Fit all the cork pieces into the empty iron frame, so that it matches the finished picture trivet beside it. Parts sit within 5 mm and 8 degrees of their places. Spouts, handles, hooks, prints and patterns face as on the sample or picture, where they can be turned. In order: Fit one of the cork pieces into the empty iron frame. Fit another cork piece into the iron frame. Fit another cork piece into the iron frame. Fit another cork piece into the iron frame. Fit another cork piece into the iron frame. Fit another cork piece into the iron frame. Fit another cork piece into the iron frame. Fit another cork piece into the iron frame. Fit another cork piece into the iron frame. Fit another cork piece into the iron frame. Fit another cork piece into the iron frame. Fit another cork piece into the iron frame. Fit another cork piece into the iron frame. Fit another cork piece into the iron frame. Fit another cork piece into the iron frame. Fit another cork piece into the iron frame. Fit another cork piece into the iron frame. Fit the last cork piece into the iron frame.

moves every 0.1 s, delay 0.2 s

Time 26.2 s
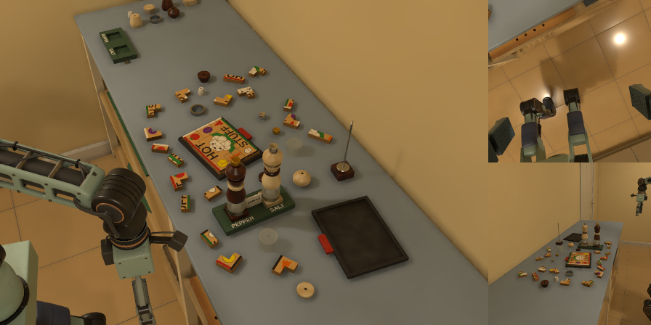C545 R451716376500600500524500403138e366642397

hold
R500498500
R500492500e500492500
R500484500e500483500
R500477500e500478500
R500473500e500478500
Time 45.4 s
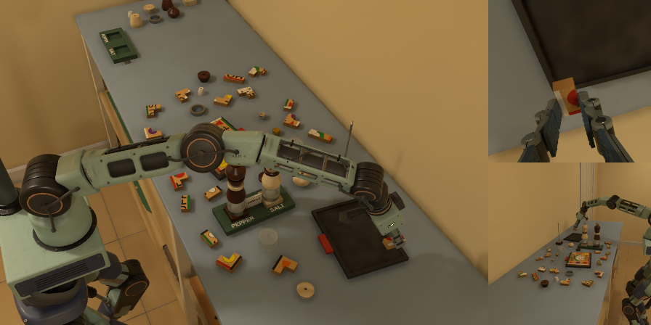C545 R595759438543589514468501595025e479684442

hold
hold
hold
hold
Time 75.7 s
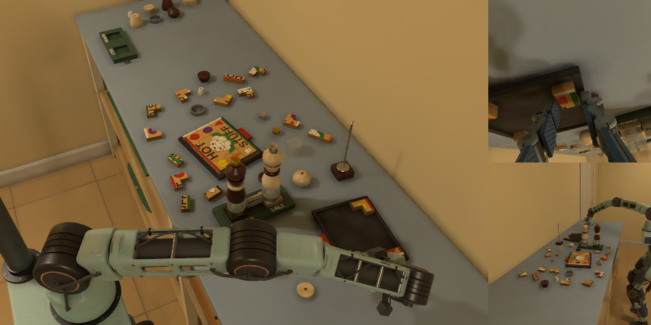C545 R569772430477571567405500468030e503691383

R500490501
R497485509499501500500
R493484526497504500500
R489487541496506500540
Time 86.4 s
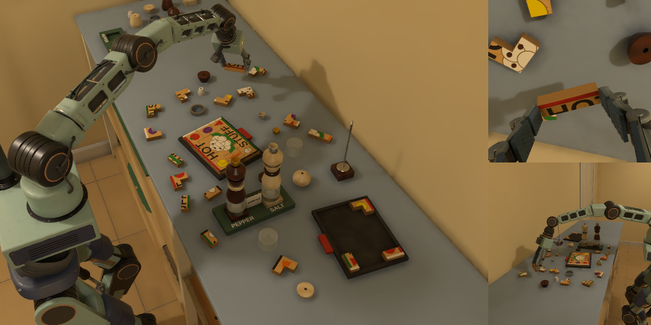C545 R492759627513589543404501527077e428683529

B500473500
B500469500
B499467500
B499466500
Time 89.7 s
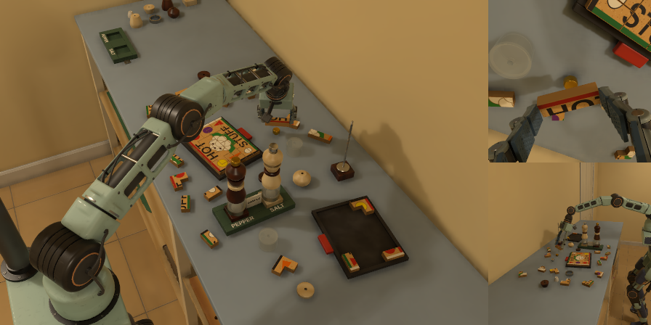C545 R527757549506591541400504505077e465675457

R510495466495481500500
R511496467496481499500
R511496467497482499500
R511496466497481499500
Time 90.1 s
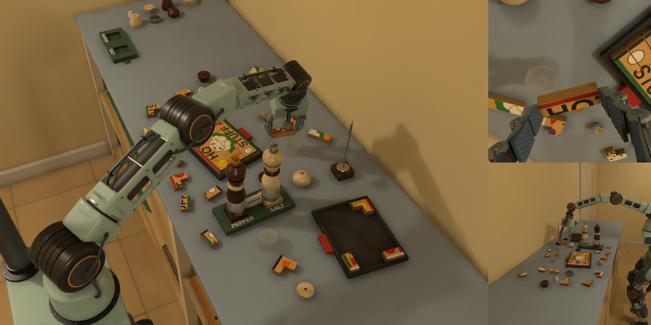C545 R531755535496594535403505476077e471674451

R512497466497481499500
R512498466497481499500
R511499467497481500500
R511499467497481500500
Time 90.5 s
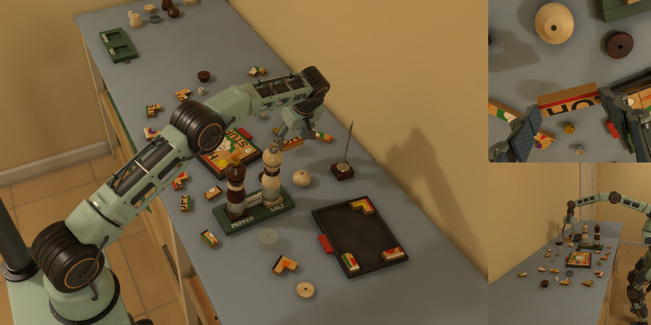C545 R536753520489595528414505450077e477674445

R511500466498481500500
R510500465498481501500
R508501465498481501500
R506503466498481502500
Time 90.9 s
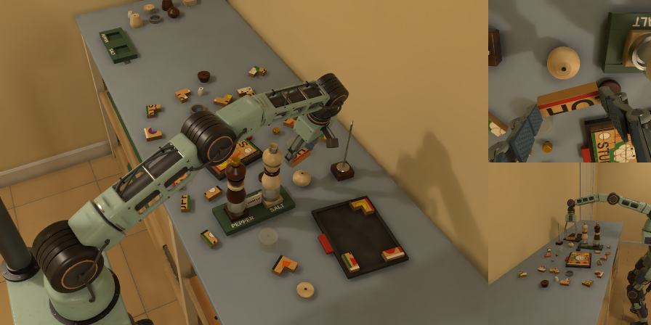C545 R541753505482596521432503427077e483678440

R504503465499481502500
R502504465499481502500
R499505466499481503500
R498506466498481504500
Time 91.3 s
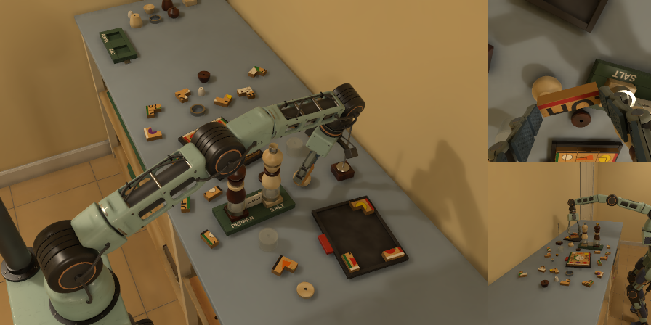C545 R543754490475596513455500411077e486680435

R495508467499482505500
R494510467499482505500
R492511468499481505500
R492514469500481505500
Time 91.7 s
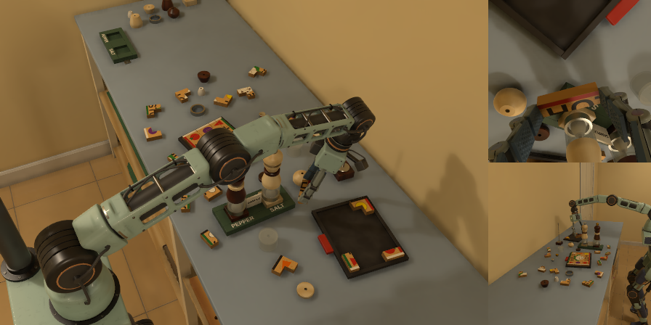C545 R542758474465594502485497401077e489680431

R493517471500482505500
R494519473501482506500
R496521476501483505500
R497521482501487504500
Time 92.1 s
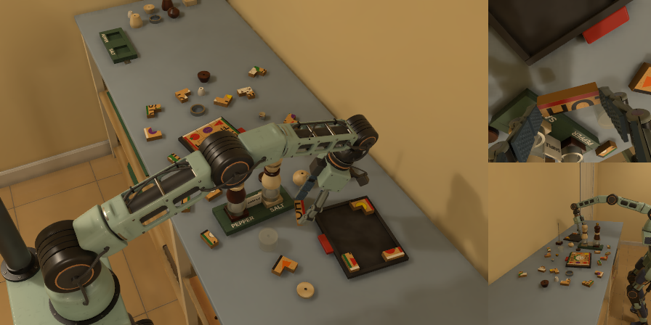C545 R539764462460591493510497401077e490681429

R498518489500492503500
R499515495500496501500
R500511499
R500505500
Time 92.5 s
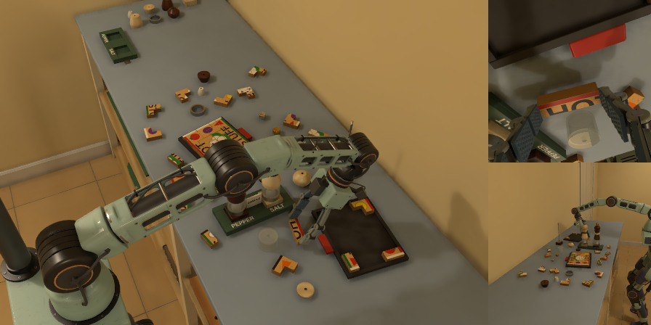C545 R538773455456589487527499404077e492685428

hold
hold
R500500500500500500510
R500500500500500500505
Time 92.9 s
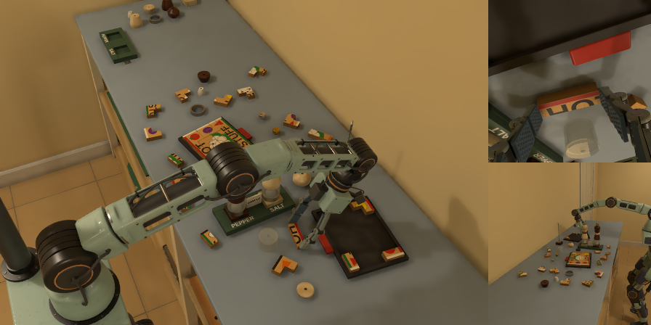C545 R538774455456589487527500404077e492686428

hold
hold
R500499500
R500494500
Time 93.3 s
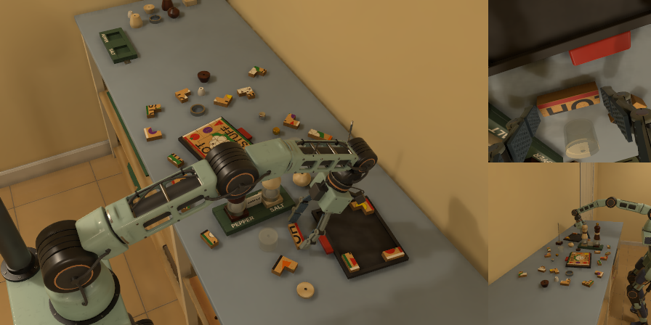C545 R538774455456589487527499404082e492686428

R500488500500500499500
R500484500501500495500
R499484500503500490500
R497487500504500486500
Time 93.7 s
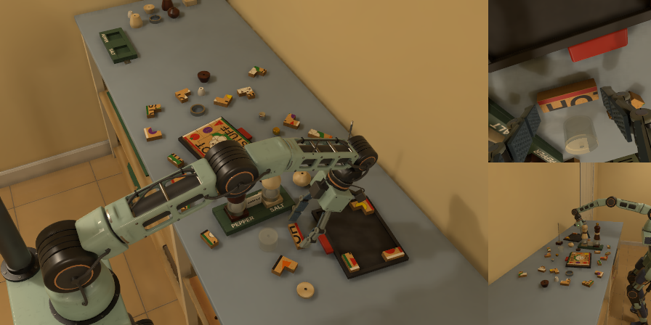C545 R538771455458590487527499404082e491680427

R496490499504500484500
R497491499505500484500
R497492499505500484500
R498495499504500483500
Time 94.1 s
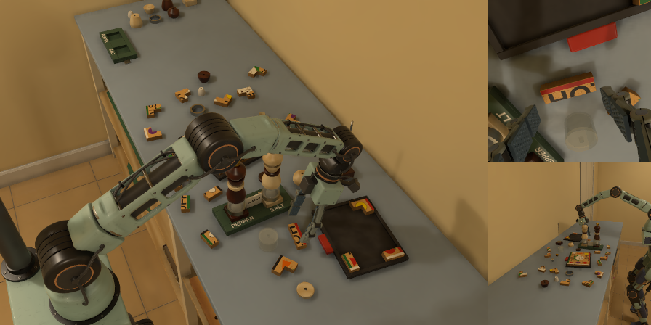C545 R537766455477597493527499404082e480657424

R497500500504500483500
R497505500505500484500
R498509499505500485511
R498508499503500487500
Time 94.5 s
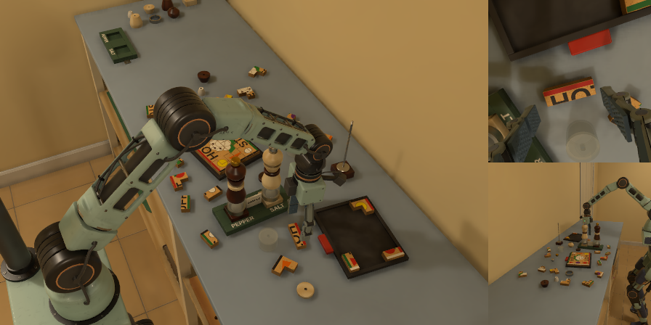C545 R535765455505600501527500404082e468643422

R498506500502500490500
R499504501502500493500
R500504499502500495500
hold
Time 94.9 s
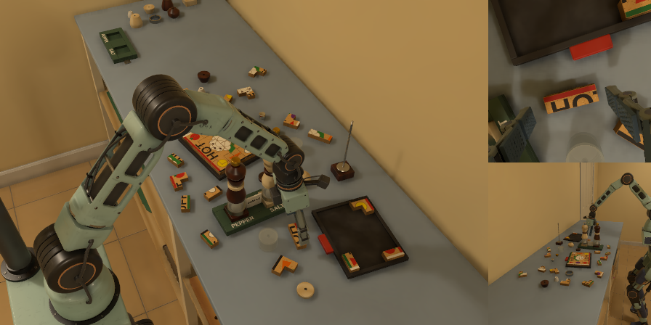C545 R535768455520598505527499404093e463639422

hold
hold
R500507500
R501513500
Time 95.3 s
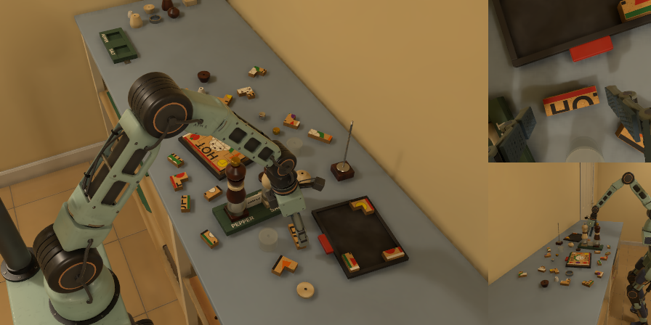C545 R535768454523597506527500404093e462638422

R501514500
R501511500
R500506500
hold
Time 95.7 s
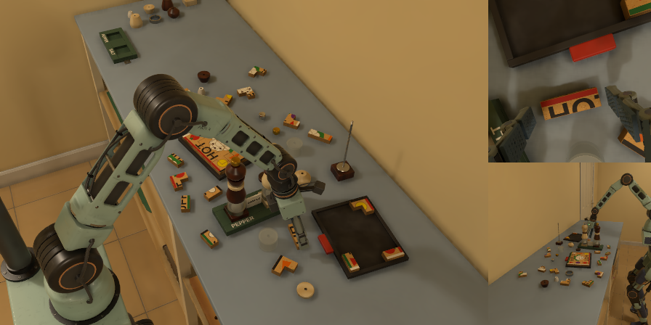C545 R535773454523597506527500404093e465641424

hold
R499500500500499500479
hold
R500500500
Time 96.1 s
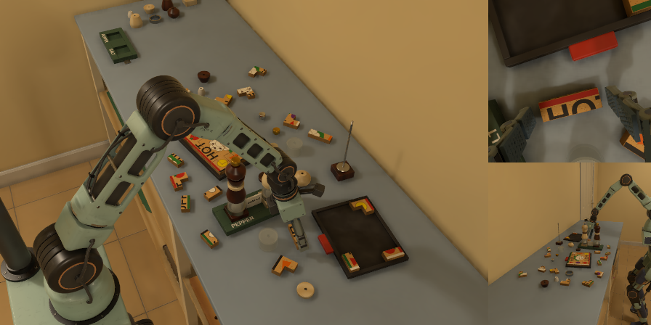C545 R535774455523597506527500404091e465641424

hold
hold
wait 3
R500493500
R501485500
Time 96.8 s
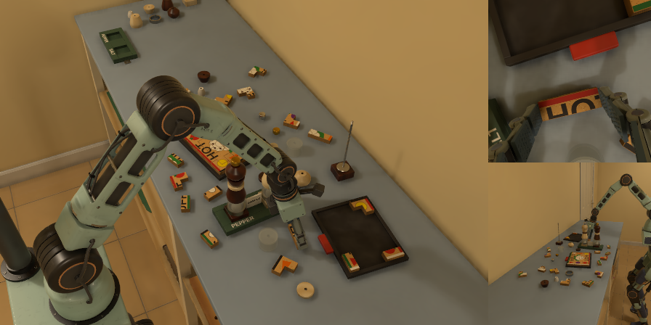C545 R535774455523597506528500404077e465641424

R503473500
R507465501
R519463503500499500500
R532468505
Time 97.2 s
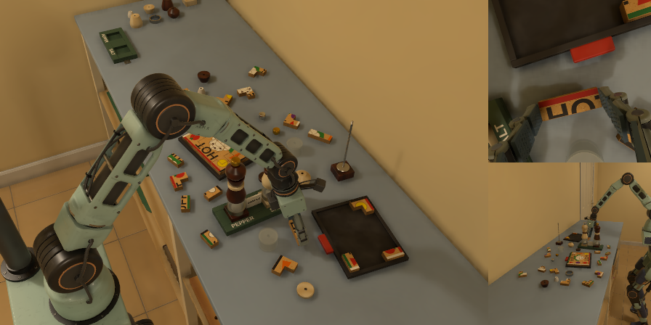C545 R536766455523597506528500404077e461637421

R543481507500499500500
R550492509
R552499509500499500500
R552500509500498499500
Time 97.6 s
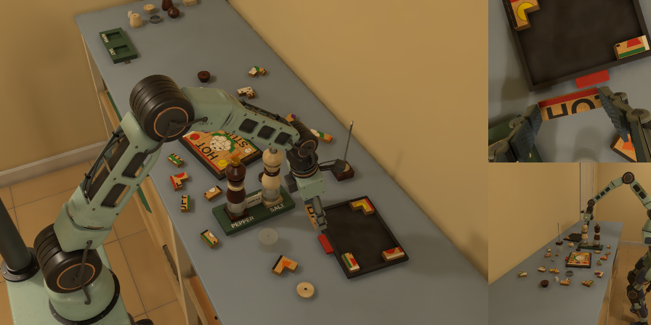C545 R550754457523597506529500404077e468642420

R553500509
R552501509
R549508509501499499500
R543514508
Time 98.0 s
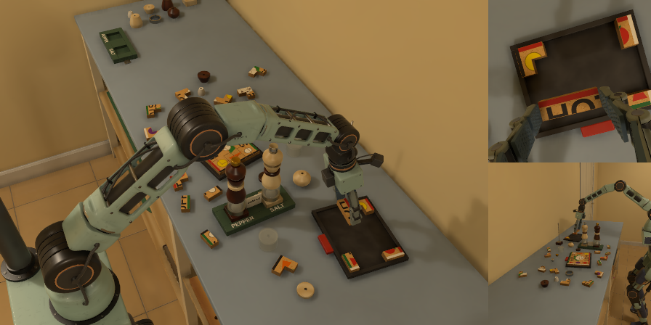C545 R573754461522597506531499405077e483660423

R532519506
R520520504500499498500
R511517503
R507512502
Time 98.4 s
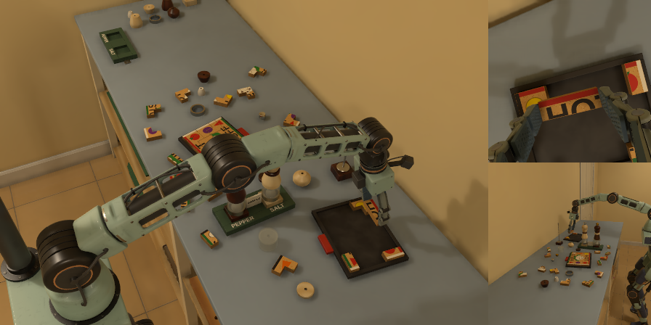C545 R588761463522597507532500405077e493683425

R504506501
hold
hold
hold
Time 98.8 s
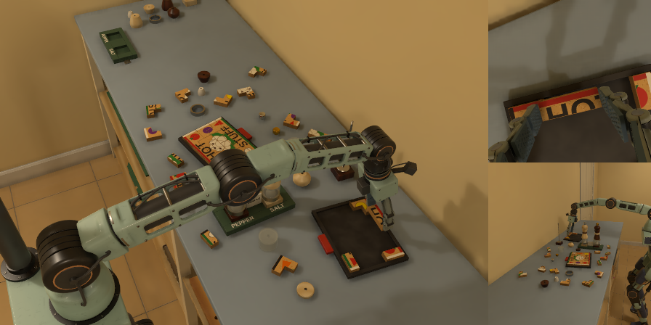C545 R591766464523597507533499405077e494688425

hold
R499502500
R499504500
R500505501
R501506501
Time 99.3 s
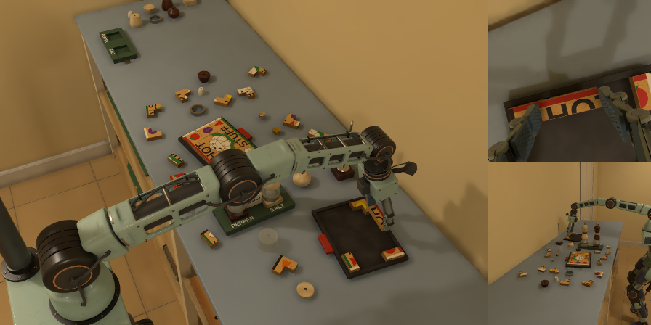C545 R591766464523597507533499405077e494688425

R500506500
R499506500
R498504501
R499505501
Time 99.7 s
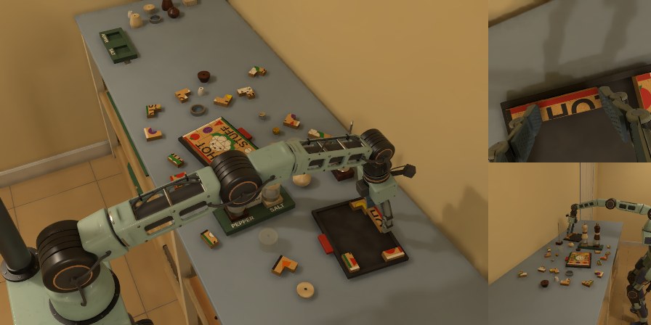C545 R591769464523597507533499405077e494689425

R500504500
R500503501
R501501501
hold
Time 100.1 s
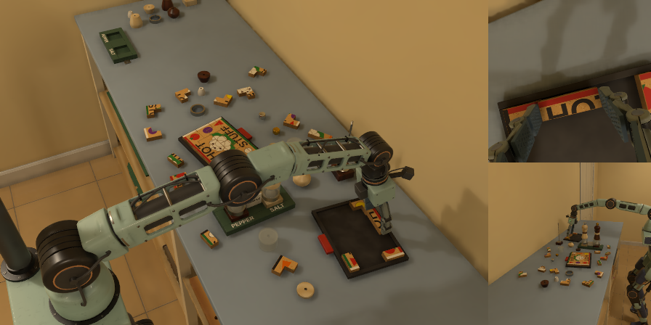C545 R590771464523597507533499405077e494689426

R500500501501500500500
hold
hold
hold
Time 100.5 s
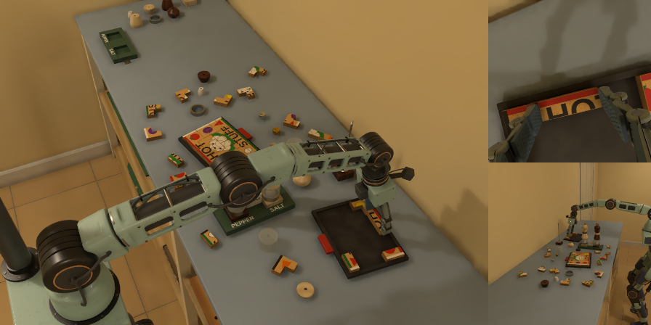C545 R591771464523597507533499405077e494689425

R500500501500500500510
R500500501500500500505
hold
hold
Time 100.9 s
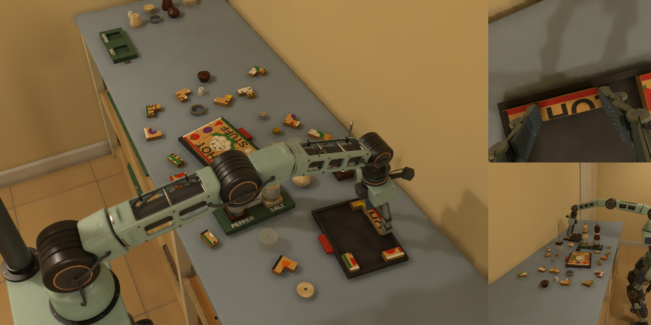C545 R591771464523597507533499405079e494689426

hold
R500494499
R500486500
R498473502500501500500
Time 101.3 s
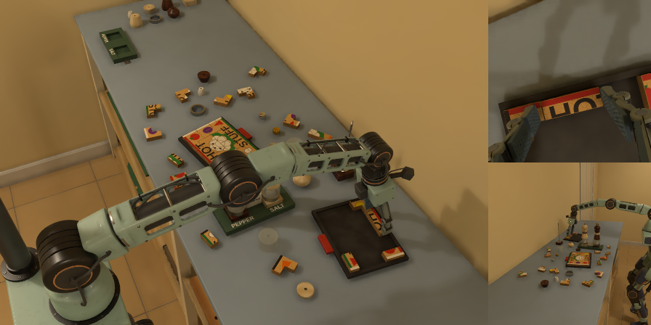C545 R591770464523597507533499405082e494689426

R493464505500503500460
R485460513499507498500
R475464520498510498500
R468474528499511498500
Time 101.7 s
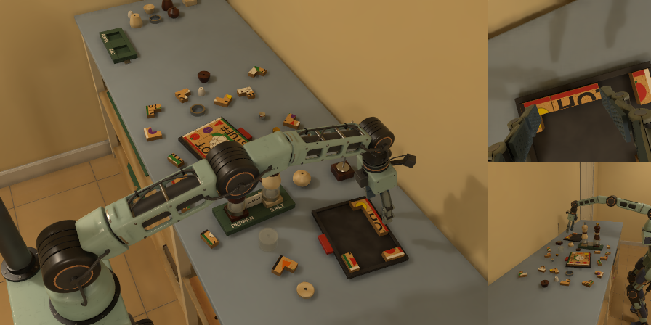C545 R588756467525597506527499404071e490679427

R464484531499509498500
R461492533499508498500
R460497535499509498500
R460499535499509498500
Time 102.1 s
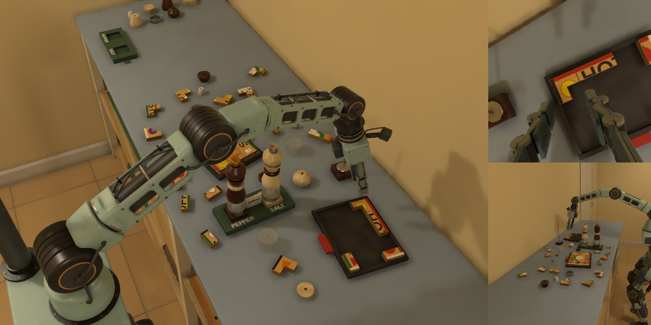C545 R572748480529596501513497401042e478664436

R461500535499508498500
R460500535500508498500
R460501535500508497500
R460501534499508497500
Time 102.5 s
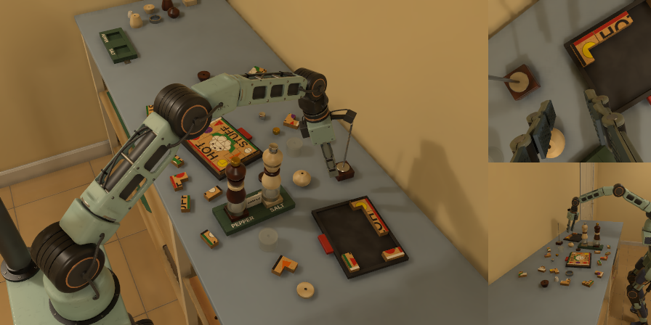C545 R553747498533594496499496400042e465659446

R460500536500508497500
R461500535500508497500
R460500535500508497500
R460501535500508497500
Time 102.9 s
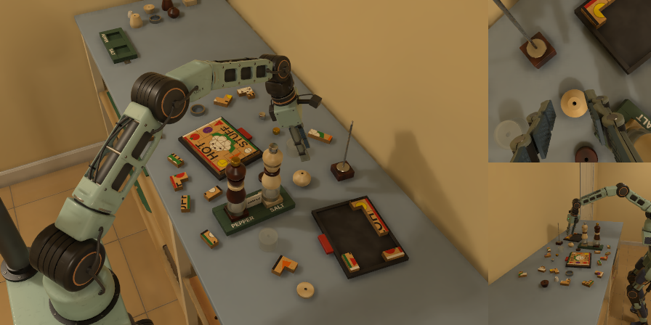C545 R538747511536593492488496401042e454659455

R460502536500508497500
R461506535500508497500
R462511534500508497500
R465519531501508497500
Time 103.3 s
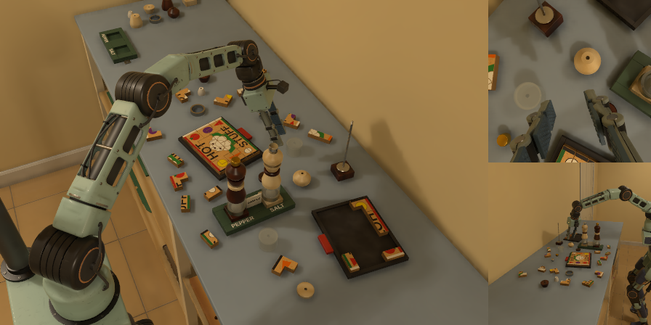C545 R519749528540591487474497403042e444666465

R469527528501507497500
R477529521501506497500
R485525513500505498500
R493515506
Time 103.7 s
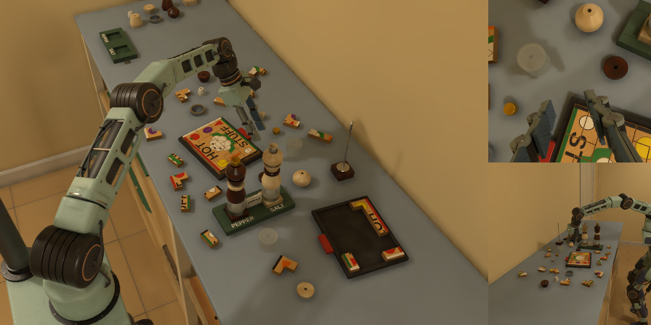C545 R507759538542589484465499406042e438681473

hold
R501500500501500500500
hold
hold
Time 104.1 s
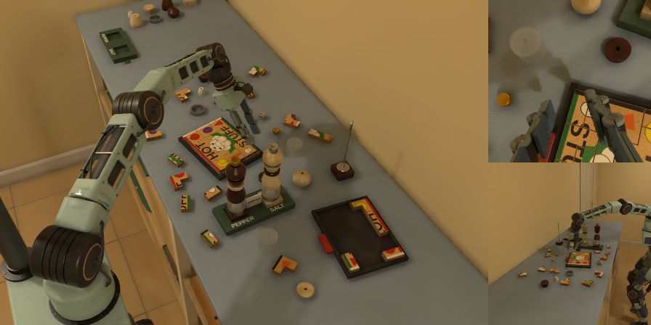C545 R506762540543589483463500407042e438685474

hold
B500502500
B500506500
B500511500
B500515500
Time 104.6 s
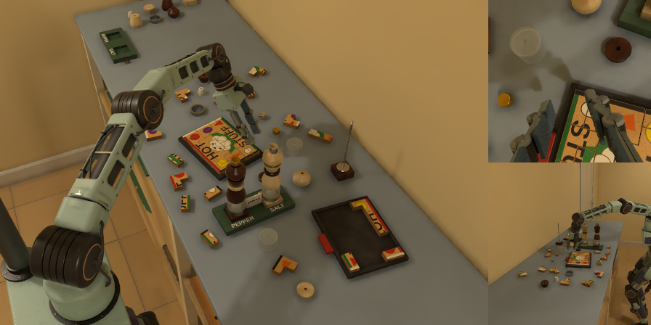C545 R506762540542589483463500407042e437685475

B500519500
B500523500
B500526500
B500529500
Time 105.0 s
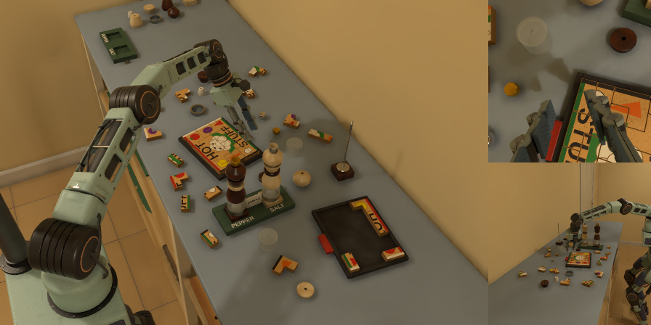C545 R502762547542589483463500407042e434685482

B500532501
B500535501
B501536500
B501537500
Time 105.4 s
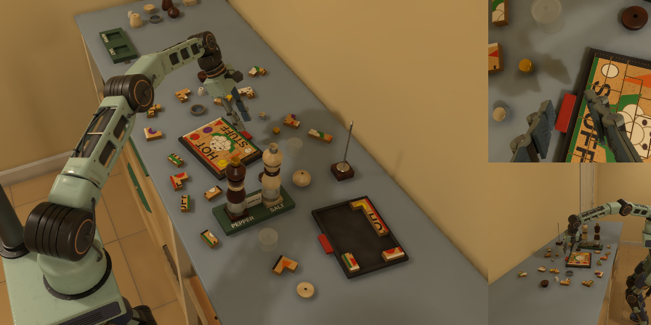C545 R497762559542589483463500407042e428685494

B500537500
B500538500
B500538500
B500537500
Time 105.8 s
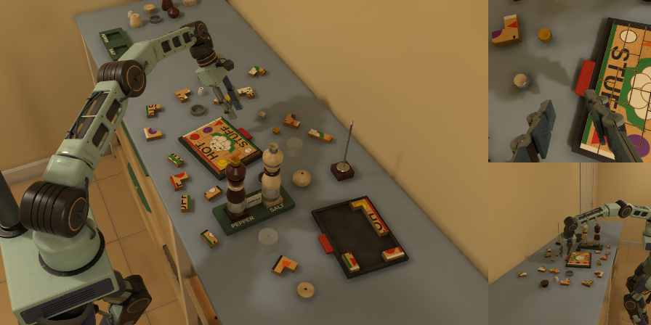C545 R490762573543589483463500407042e421685509

B500534500
B500533501
R500500500 B500531501
B500528500
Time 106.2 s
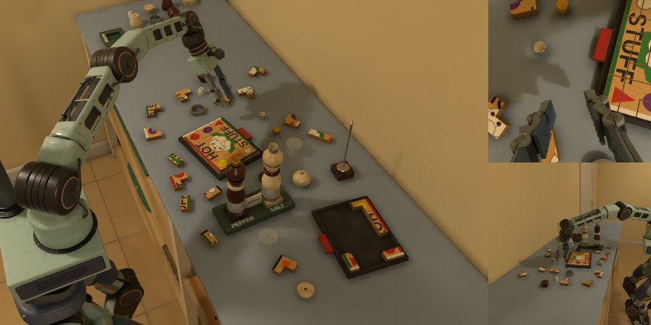C545 R483762587543589483463500407042e414685523

B500524500
B500521500
B501517500
B501512500
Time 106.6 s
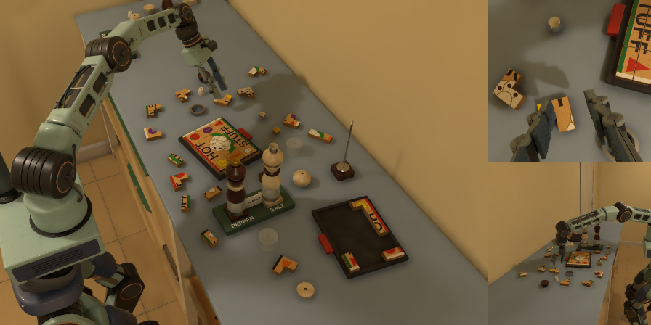C545 R477762598543589483463500407042e409685533

B500508500
hold
hold
hold
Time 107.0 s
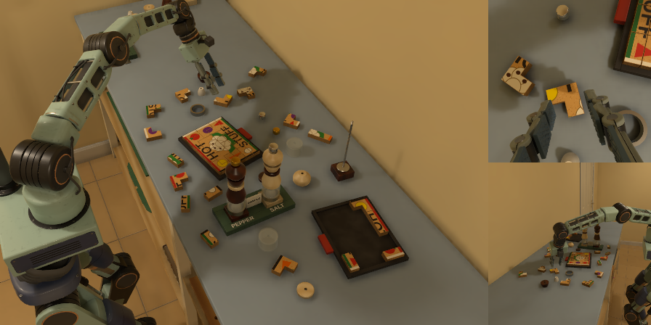C545 R475762602543589483463500407042e408685536

hold
hold
R501507499
R501514498
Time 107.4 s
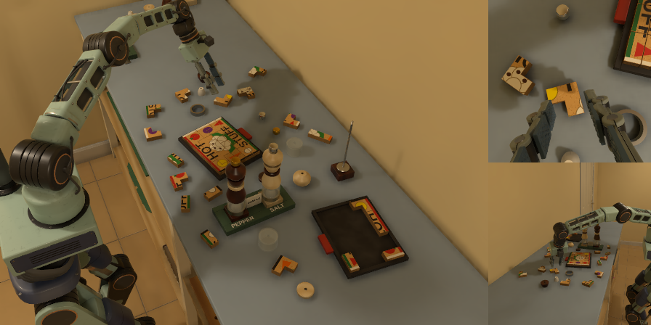C545 R475762602543589483463500407042e408685536

R501521498
R501522500
R500519500
R500513500
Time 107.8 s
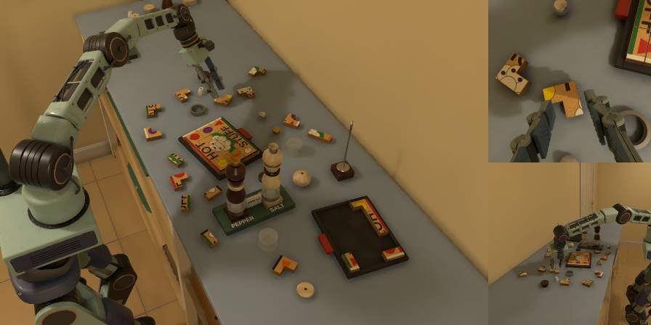C545 R476769602543589483463500407042e408688537

hold
R500502500
hold
R500500500500500500478
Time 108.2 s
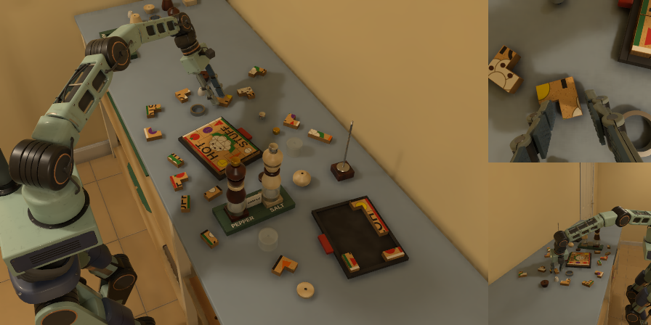C545 R476774602543589483463500407042e408689537

hold
hold
hold
hold
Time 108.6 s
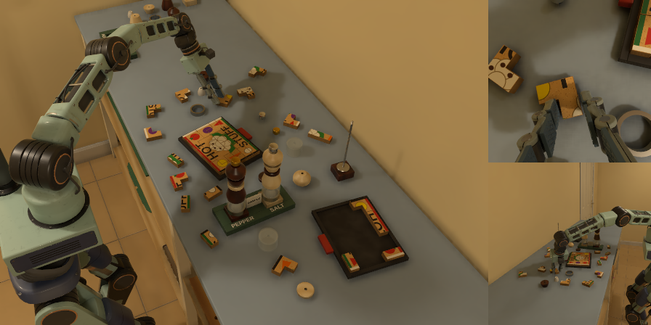C545 R476774602543589483463500407025e408689537

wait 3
R501492499
R503484496
R510476487500498500500
R518472477499497501500
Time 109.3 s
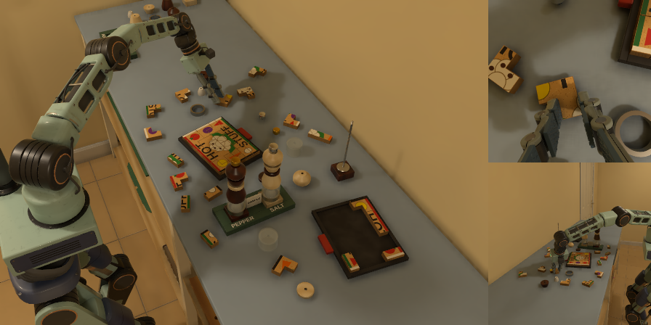C545 R476771601543589483463500407025e408687537

R524471468499495502500
R529473463500493502500
R531478460500492502500
R532482459500493502500
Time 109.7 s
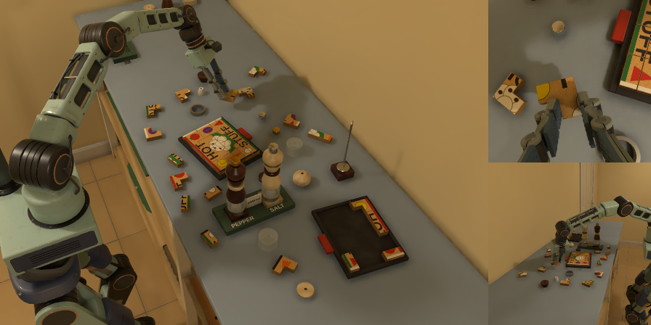C545 R484760591542590485469499405025e409668529

R533489458500494502500
R533492457500494502500
R534495457500494501500
R534496457501495502500
